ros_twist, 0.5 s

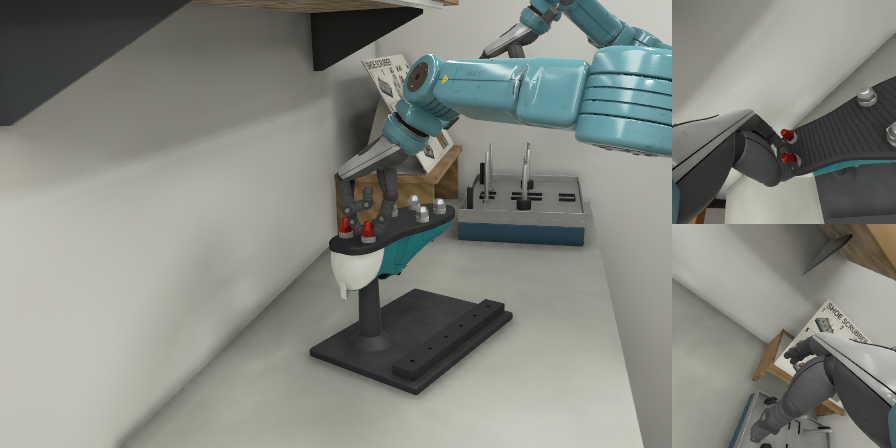R 532 -195 353, 0 0 -100, 100 0 0, 96, tips 15 -12 123, 21 106 124, 4 106 125. L 581 345 211, 0 0 -100, -99 -16 0, 5, tips 15 -33 124, 15 -61 125, 7 -43 65. Base. Camera 197 1125 470, 47 -84 -28, -88 -48 -5

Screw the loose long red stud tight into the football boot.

right_twist: {linear: {x: 0.000, y: 0.000, z: 0.000}, angular: {x: 0.00, y: 0.00, z: 0.00}}
right_gripper: {position: 0.096}
right_thumb: {thumb_x: 0.000, thumb_y: 0.000, thumb_z: 0.000}
right_index: {index_x: 0.000, index_y: 0.000, index_z: 0.000}
right_middle: {middle_x: 0.000, middle_y: 0.000, middle_z: 0.000}
left_twist: {linear: {x: 0.002, y: 0.001, z: 0.001}, angular: {x: 0.01, y: 0.00, z: -1.76}}
left_gripper: {position: 0.000}
left_thumb: {thumb_x: 0.000, thumb_y: 0.000, thumb_z: 0.000}
left_index: {index_x: 0.000, index_y: 0.000, index_z: 0.000}
left_middle: {middle_x: 0.000, middle_y: -0.002, middle_z: 0.000}
cmd_vel: {linear: {x: 0.000, y: 0.000}, angular: {z: 0.000}}
